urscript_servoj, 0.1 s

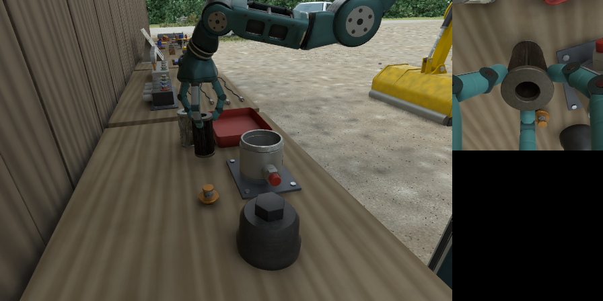R joints -41 28 75 -22 -70 -144, 487 308 132, -1 0 -100, -99 -12 1, 49, tips 0 -33 152, 28 16 152, -28 16 152. Torso joints 845. Base. Camera 13 728 364, 60 -65 -47, -74 -67 -3
servoj([-0.7239, 0.4812, 1.3010, -0.3910, -1.2143, -2.5126])
rq_move(171)
set_thumb([0.000, -0.033, 0.152])
set_index([0.028, 0.016, 0.152])
set_middle([-0.028, 0.016, 0.152])
set_torso([0.845])
set_base([0.000, 0.000, 0.0000])

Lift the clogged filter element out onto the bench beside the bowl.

servoj([-0.7252, 0.4719, 1.2390, -0.4058, -1.1396, -2.4781])
rq_move(196)
set_thumb([0.000, -0.022, 0.148])
set_index([0.009, 0.007, 0.144])
set_middle([-0.009, 0.007, 0.145])
set_base([0.000, 0.000, -0.0004])
